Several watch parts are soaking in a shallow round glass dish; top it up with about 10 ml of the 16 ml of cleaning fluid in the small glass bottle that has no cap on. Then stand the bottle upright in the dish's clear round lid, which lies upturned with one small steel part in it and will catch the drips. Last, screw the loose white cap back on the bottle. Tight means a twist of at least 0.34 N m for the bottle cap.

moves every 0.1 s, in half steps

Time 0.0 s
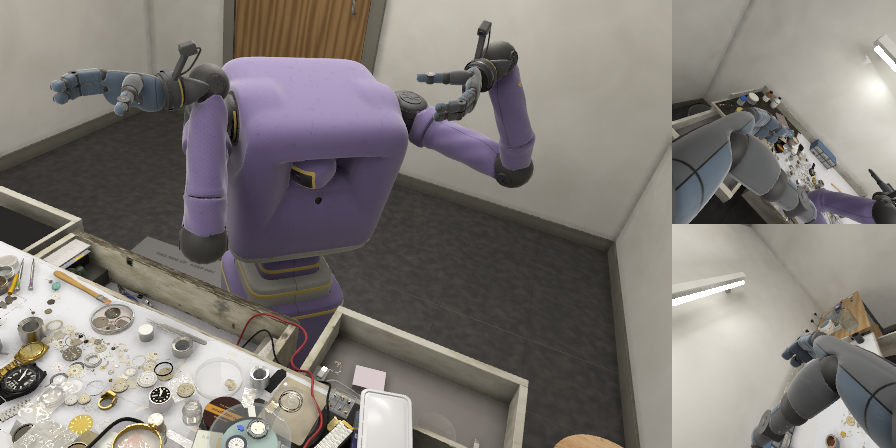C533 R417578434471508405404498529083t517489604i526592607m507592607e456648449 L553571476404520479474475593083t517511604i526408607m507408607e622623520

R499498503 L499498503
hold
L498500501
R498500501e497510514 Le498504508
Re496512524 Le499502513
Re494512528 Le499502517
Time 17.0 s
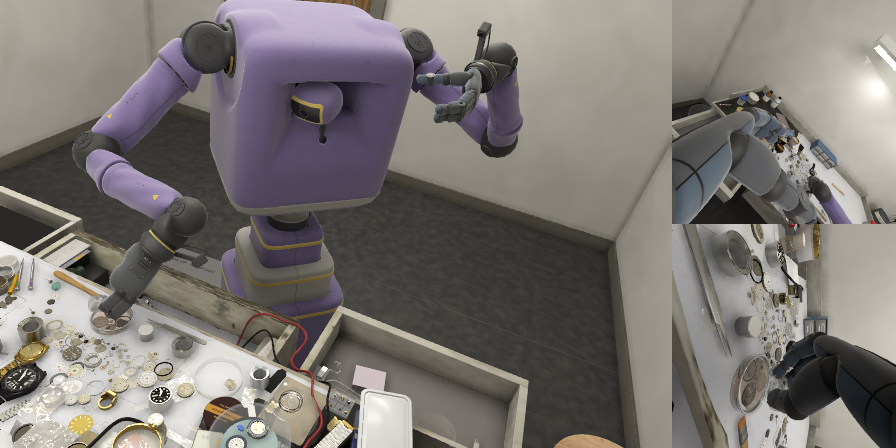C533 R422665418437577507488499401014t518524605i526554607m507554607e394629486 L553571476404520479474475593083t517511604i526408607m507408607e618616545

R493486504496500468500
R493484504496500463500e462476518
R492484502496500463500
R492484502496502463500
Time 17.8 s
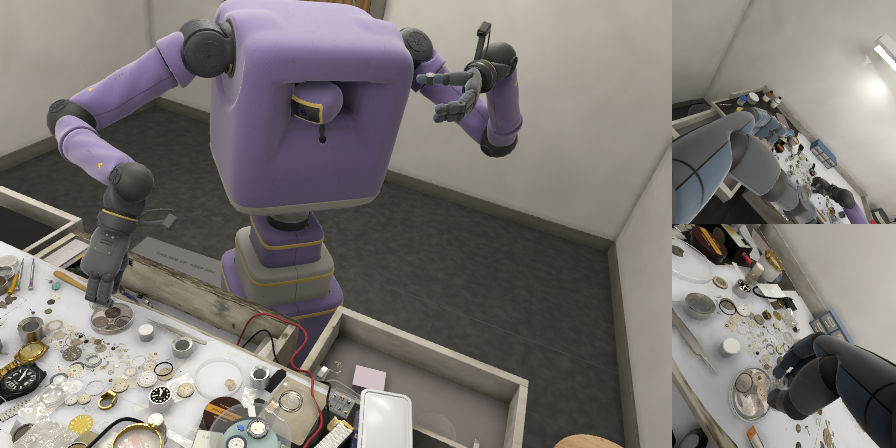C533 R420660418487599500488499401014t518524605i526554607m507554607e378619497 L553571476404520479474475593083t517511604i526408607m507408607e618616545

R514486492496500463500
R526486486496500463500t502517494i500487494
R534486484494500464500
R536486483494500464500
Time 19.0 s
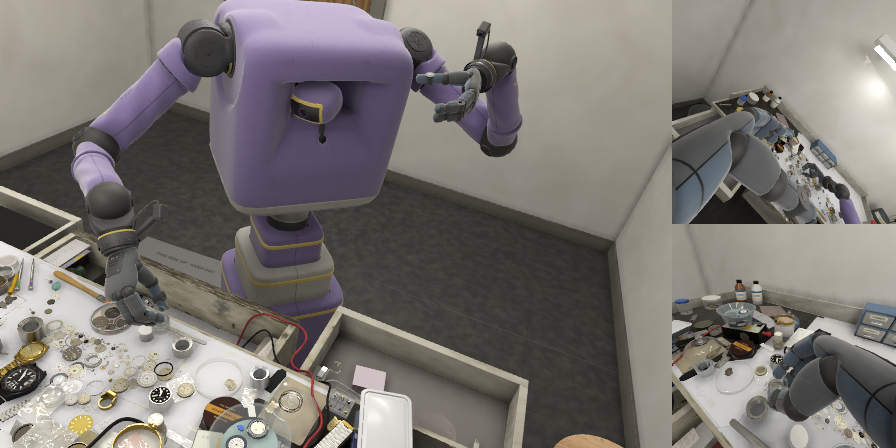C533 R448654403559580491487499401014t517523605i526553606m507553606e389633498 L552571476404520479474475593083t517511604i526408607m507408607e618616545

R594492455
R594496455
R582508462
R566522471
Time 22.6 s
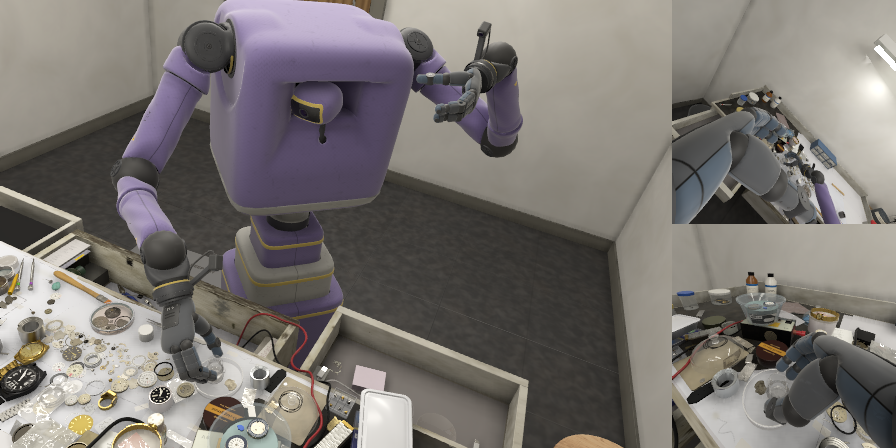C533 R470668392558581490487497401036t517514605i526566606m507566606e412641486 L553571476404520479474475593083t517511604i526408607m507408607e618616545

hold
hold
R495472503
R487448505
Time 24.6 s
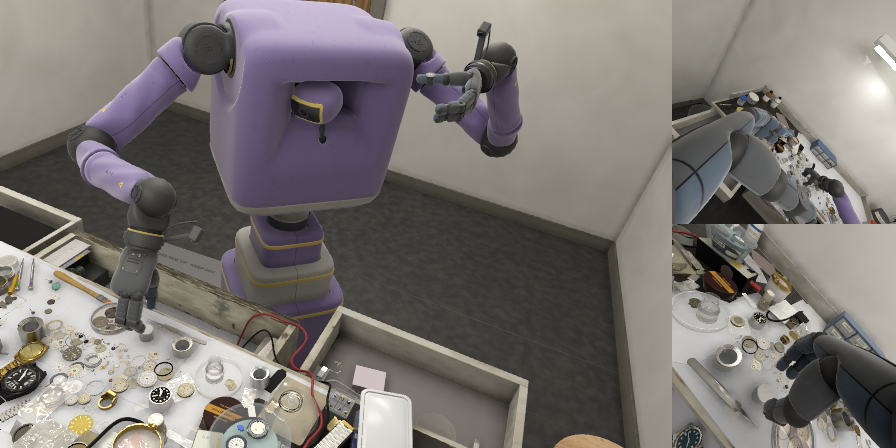C533 R437662411500600500482500402039t517513605i526568606m507568606e390628490 L553571476404520479474475593083t517511604i526408607m507408607e618616545

R500514504
R500530504501500502500
R501532502
R501526502t500501500i500499500
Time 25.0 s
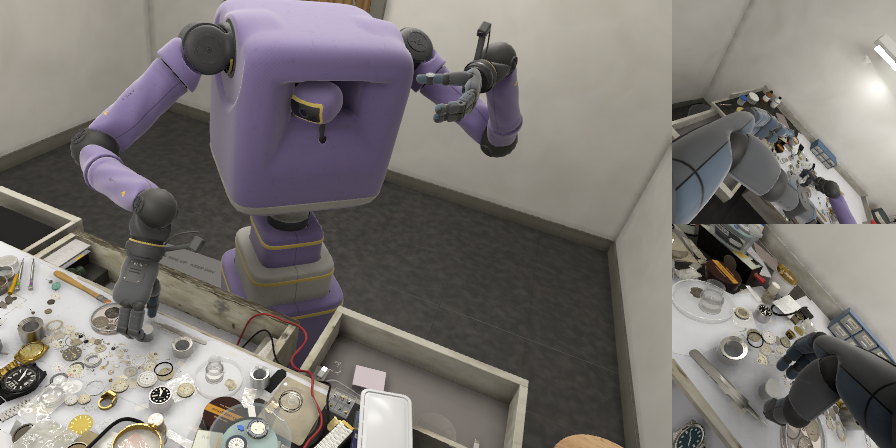C533 R438668411500600501482501402039t517513605i526568606m507568606e391630491 L553571476404520479474475593083t517511604i526408607m507408607e618616545

R499522503m500499500
R499520503
R499512503
hold
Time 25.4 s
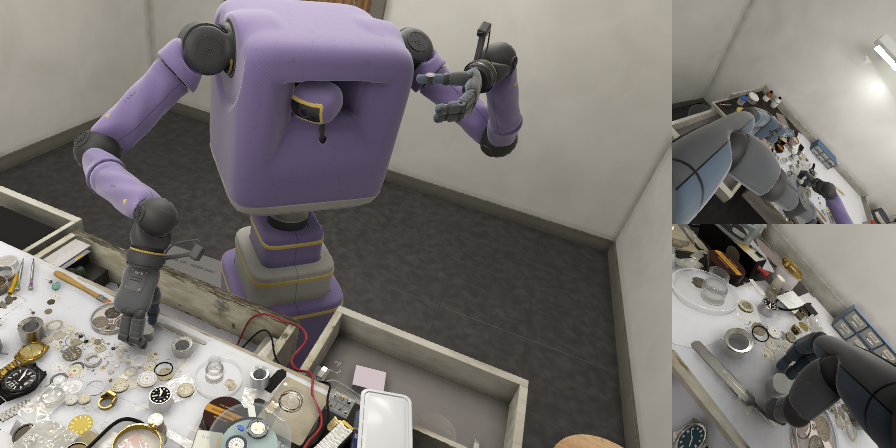C533 R437673411500600501482501402037t517514605i526567606m507567606e392631492 L553571476404520479474475593083t517511604i526408607m507408607e618616545

R501496502
Rt500505500i500495500m500495500
hold
Ri500495500m500495500
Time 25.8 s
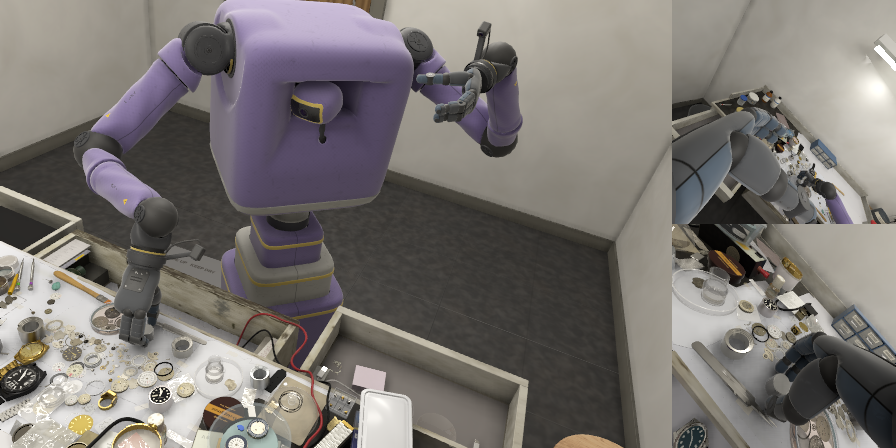C533 R438672411500600501482500402029t517517605i526563606m507563606e392631492 L553571476404520479474475593083t517511604i526408607m507408607e618616545

Rt500503500i500495500m500495500
Rt500503500i500495500m500495500
Rt500503500i500495500m500495500
Rt500503500i500495500m500495500
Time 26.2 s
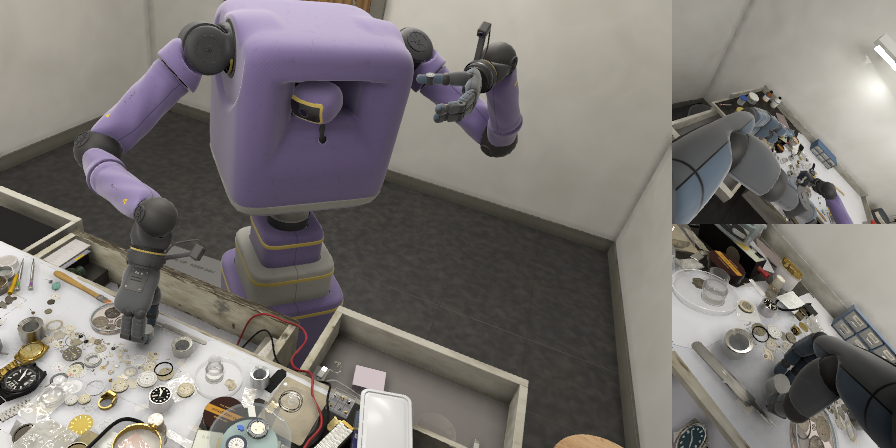C533 R438672411500600501482500402021t517520605i526557607m507557607e392631492 L553571476404520479474475593083t517511604i526408607m507408607e618616545

Rt500504500i500495500m500495500
Rt500499500i500501500m500495500
Rt500501500i500499500m500499500
Rt501511497i500493497m500497498
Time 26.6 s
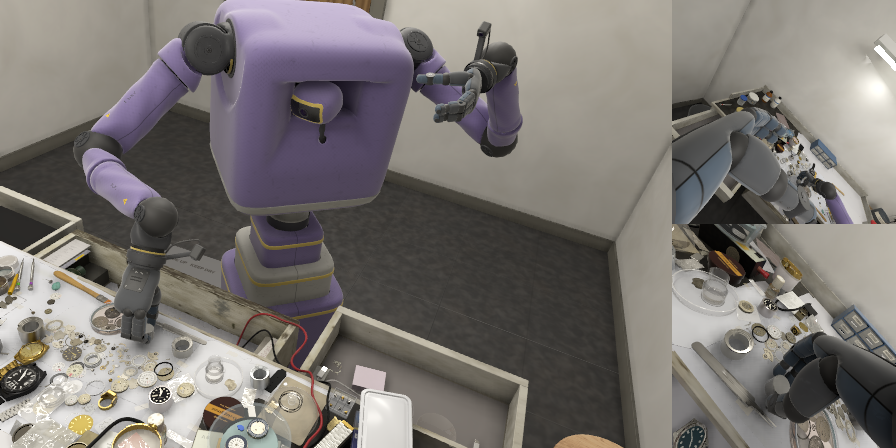C533 R438672411500600500482500402021t517519606i526555607m507555607e392631492 L553571476404520479474475593083t517511604i526408607m507408607e618616545

Rt502521494i500488494m500493497
Rt503526491i500484492m500491496
Rt503524492
Rt503524492i500484493m500491497
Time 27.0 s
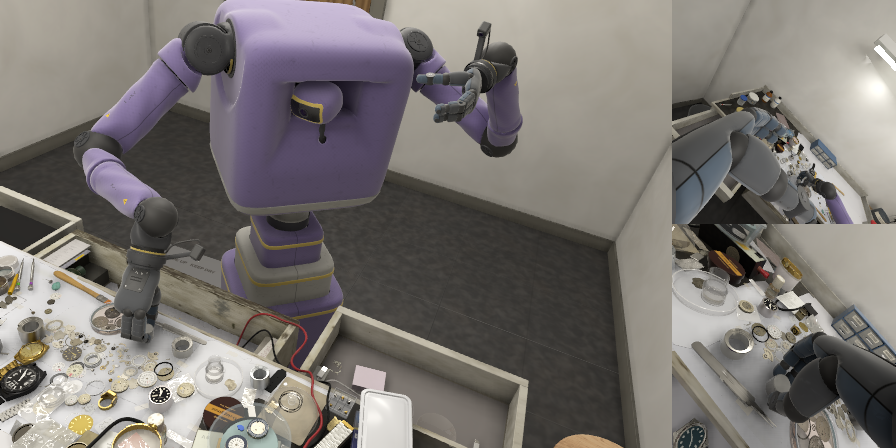C533 R438672411500600501482500402017t517522605i526554606m507554606e392631492 L553571476404520479474475593083t517511604i526408607m507408607e618616545

hold
hold
R499474503
R501450502
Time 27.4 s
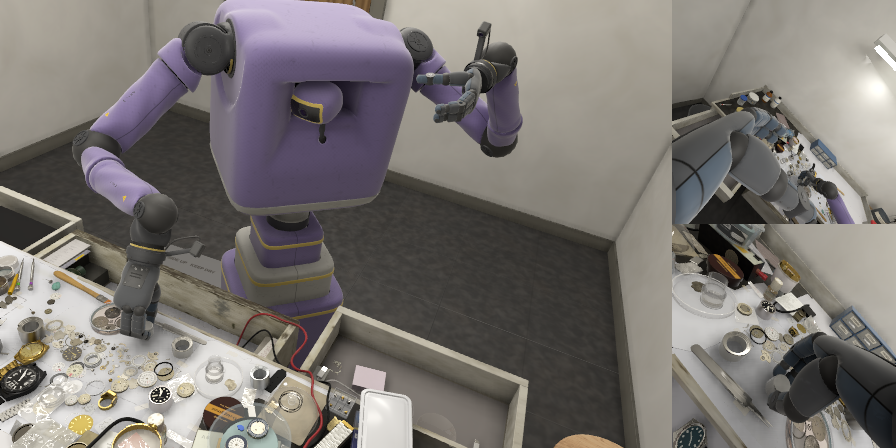C533 R438669411500600500482500402016t517522605i526554606m507554606e392631492 L553571476404520479474475593083t517511604i526408607m507408607e618616545

R512434493499496498500
R526434488500492500500
R536452483500480500500
R547474477500468500500
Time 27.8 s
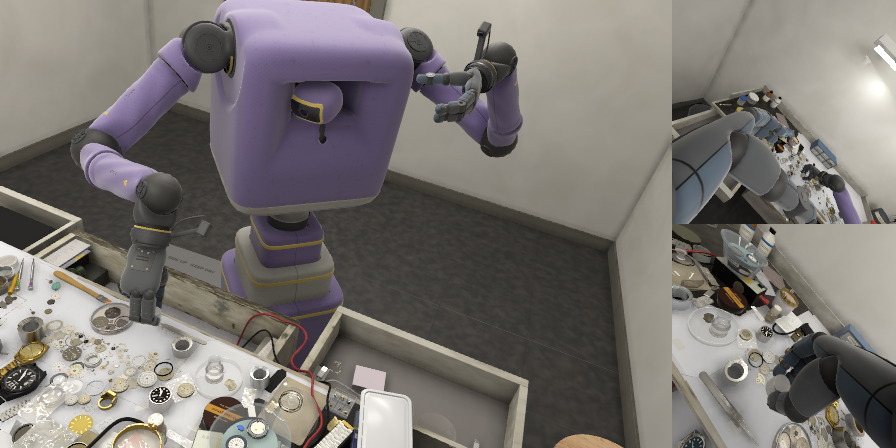C533 R444658407500600500493500400016t517522605i526554606m507554606e393628486 L553571476404520479474475593083t517511604i526408607m507408607e618616545

R553488471500464500500
R560492467499462498500
R562494468499462498500
R563492470500462500500
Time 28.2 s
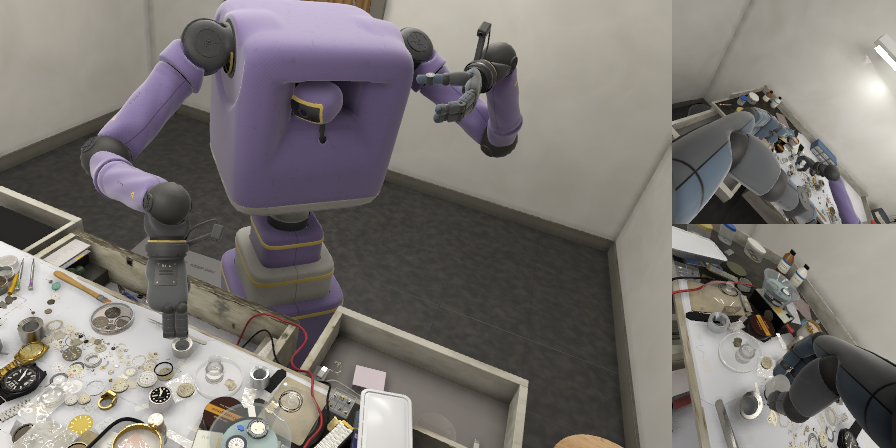C533 R457657400500600501522501402016t517522605i526554606m507554606e401628479 L553571476404520479474475593083t517511604i526408607m507408607e618616545

R562492468499464498500
R561494469499464498500
R554494473497468499500
R545494478497474499500
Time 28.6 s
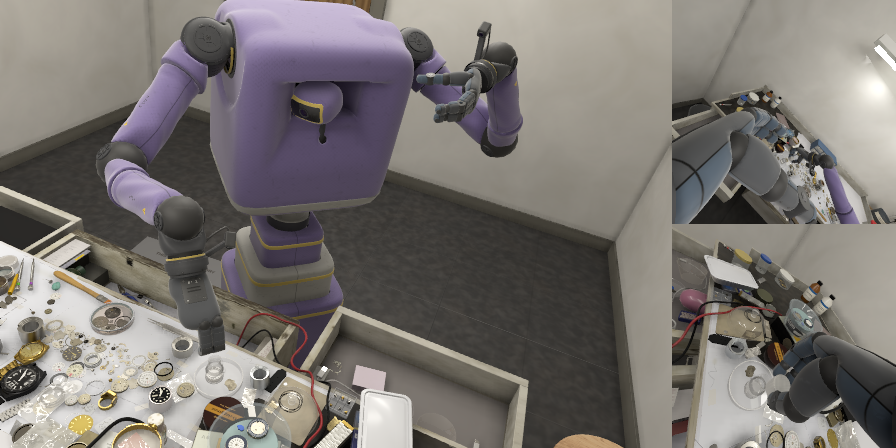C533 R469656393500600500545500411016t517522605i526554606m507554606e412626472 L553571476404520479474475593083t517511604i526408607m507408607e618616545

R526496488500484500500
hold
hold
hold
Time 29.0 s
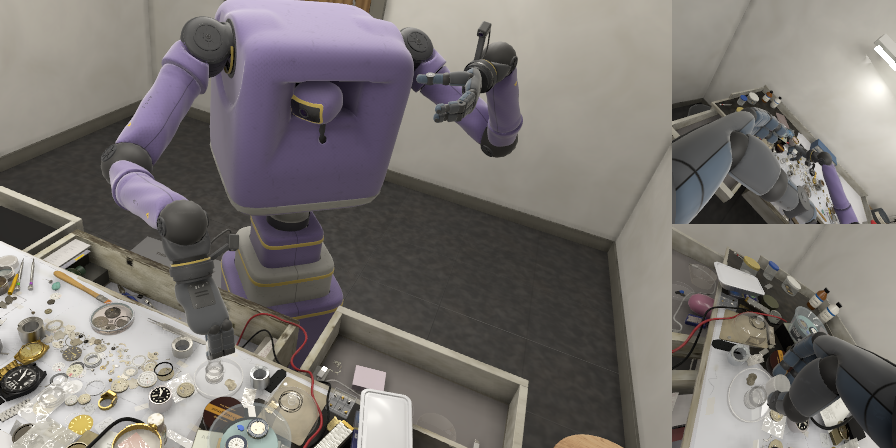C533 R471656392500600500550500413016t517522605i526554606m507554606e415625470 L553571476404520479474475593083t517511604i526408607m507408607e618616545

hold
hold
R499506507489502501500
R501514511480500502500
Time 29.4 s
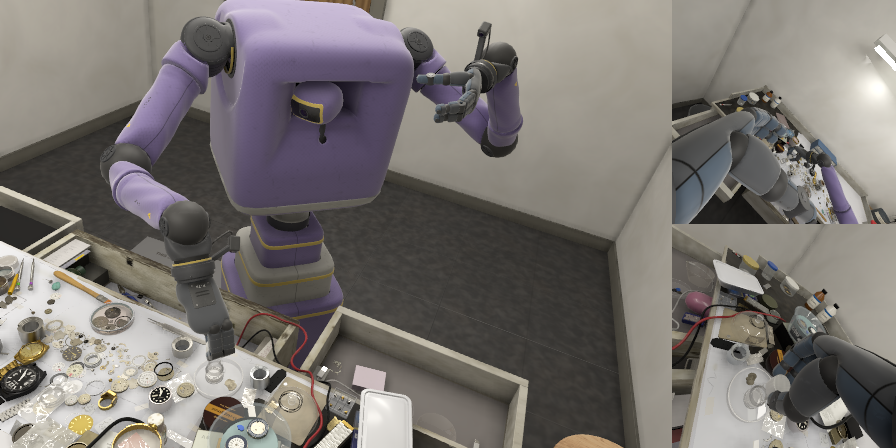C533 R471657392499600495549496413016t517522605i526554606m507554606e414626471 L553571476404520479474475593083t517511604i526408607m507408607e618616545

R501516511479500503500
R501516511480500502500
R502512508488500500500
R500506504
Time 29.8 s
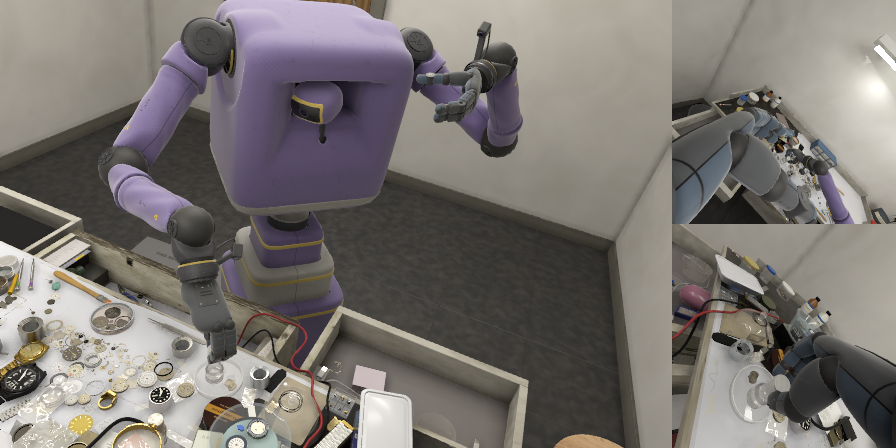C533 R472661393498599484549487414016t517522605i526554606m507554606e411630475 L553571476404520479474475593083t517511604i526408607m507408607e618616545

hold
R500498500
R499498498
R499498498
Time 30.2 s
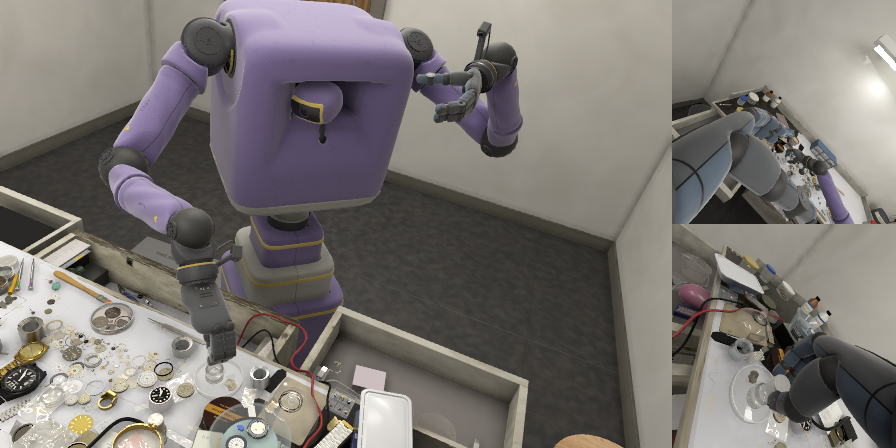C533 R472661393498599484549487414016t517522605i526554606m507554606e411630475 L553571476404520479474475593083t517511604i526408607m507408607e618616545

R499498498504500500500
R499498498511500499500
R499498498517500498500
R498500496519500497500
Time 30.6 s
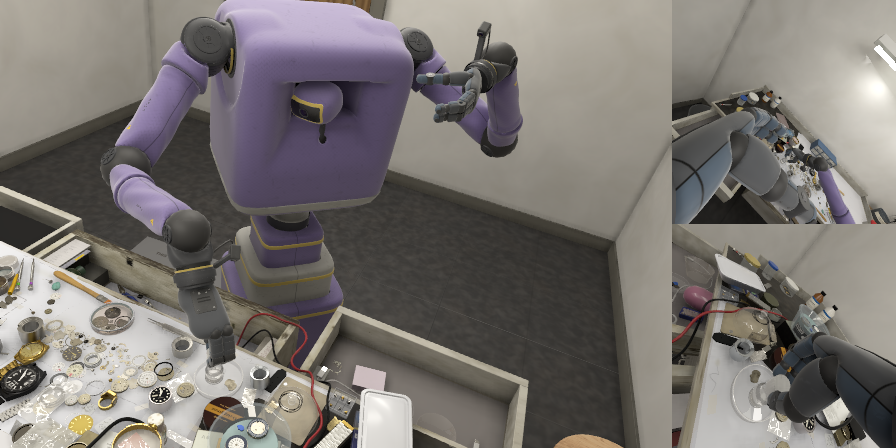C533 R472661392500600493549494413016t517522605i526554606m507554606e413628473 L553571476404520479474475593083t517511604i526408607m507408607e618616545

R499504498516500496500
R499508503512500498500
R499512503
R499518503
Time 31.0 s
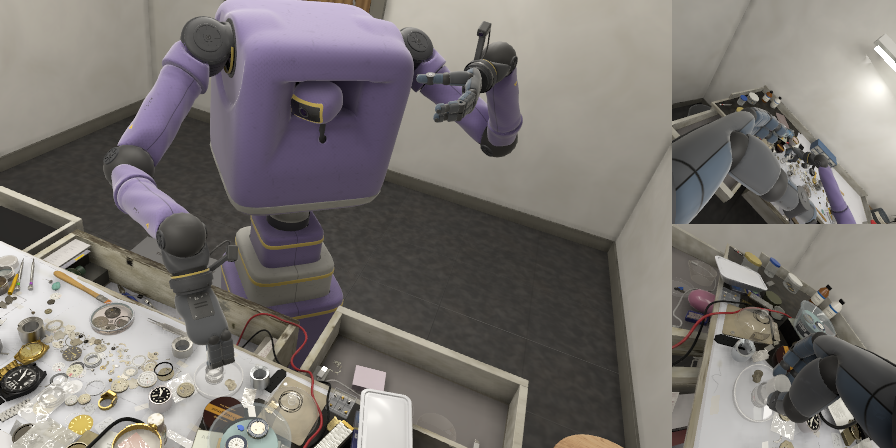C533 R472662392502600500549499413016t516522605i526554606m507554606e415627471 L553571476404520479474475593083t517511604i526408607m507408607e618616545

R498520505502500504500
R498522505500500504500
Ri500486494m500493498
hold
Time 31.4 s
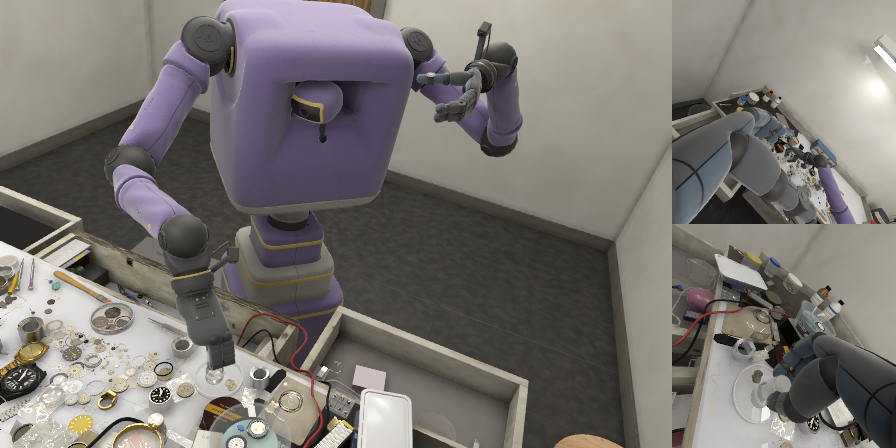C533 R472662391501600498549498413016t516521605i526553605m507553605e415627471 L553571476404520479474475593083t517511604i526408607m507408607e618616545

hold
R497510506
R498500505
R499492503
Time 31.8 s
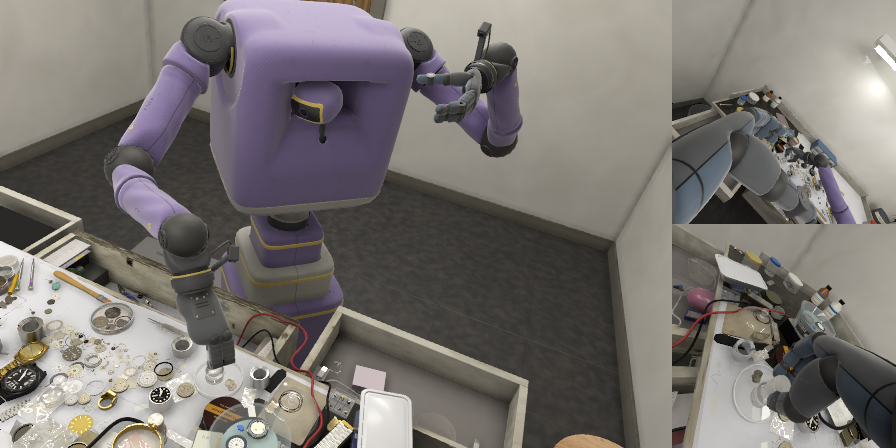C533 R472662391501600499549499413017t516521605i526553606m507553606e415627471 L553571476404520479474475593083t517511604i526408607m507408607e618616545

R499488503
R499488503
hold
hold
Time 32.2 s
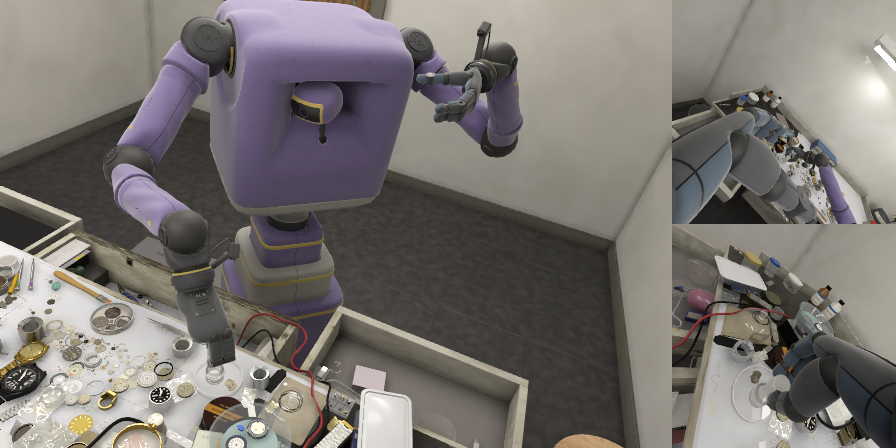C533 R472660392500600500549500413017t517522605i526554606m507554606e415627471 L553571476404520479474475593083t517511604i526408607m507408607e618616545

hold
R500496504492500502500e492500502
R500496509481500503500e482506510
R501498511480500504500
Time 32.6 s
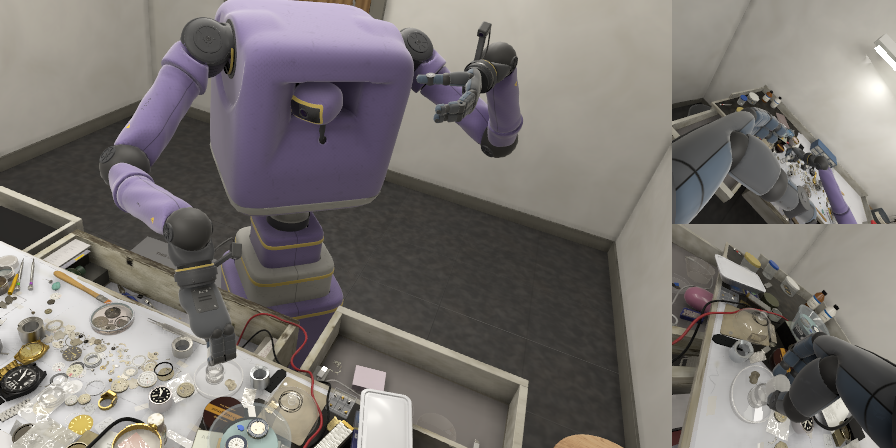C533 R472660392498600491549493413016t517522605i526554606m507554606e413627472 L553571476404520479474475593083t517511604i526408607m507408607e618616545

R500498509481500503500
R501502506488500502500
R499502503
R498502501
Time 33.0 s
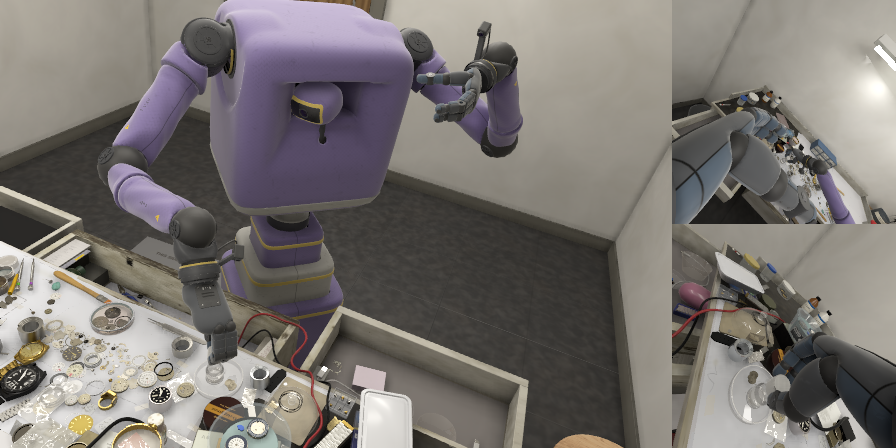C533 R472661393497599484549488414016t517522605i526554606m507554606e411629474 L553571476404520479474475593083t517511604i526408607m507408607e618616545

hold
R500498500
hold
R499496498504500500500
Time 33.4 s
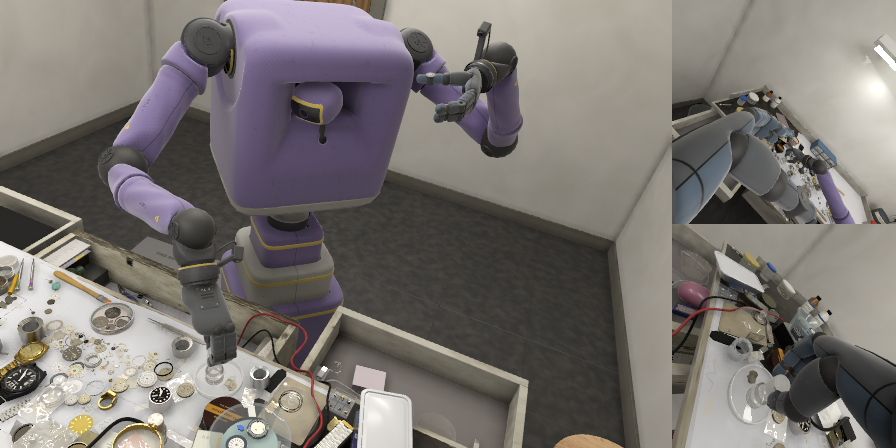C533 R472661392497599485549488414016t517522605i526554606m507554606e411629474 L553571476404520479474475593083t517511604i526408607m507408607e618616545

R499498498511500499500
R498500496516500496500
R501500497519500497500
R499502498517500498500
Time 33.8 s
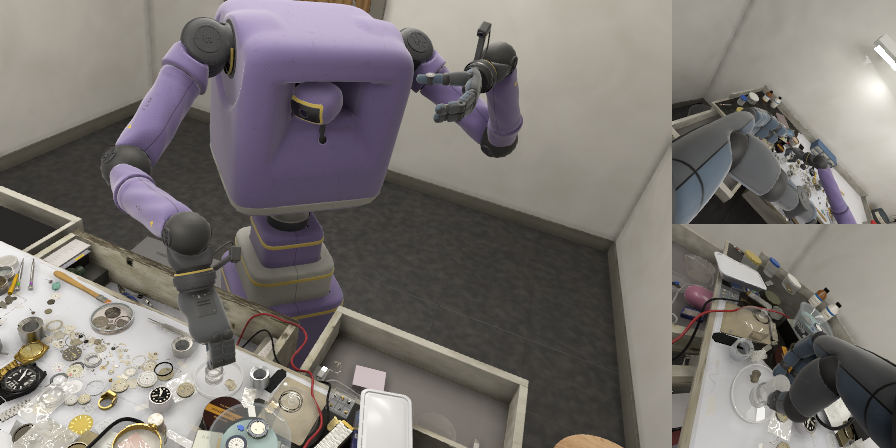C533 R472662391499600497549498413016t517522605i526554606m507554606e414627471 L553571476404520479474475593083t517511604i526408607m507408607e618616545

R498506501512500498500
R499508503
R499508503
R499508503
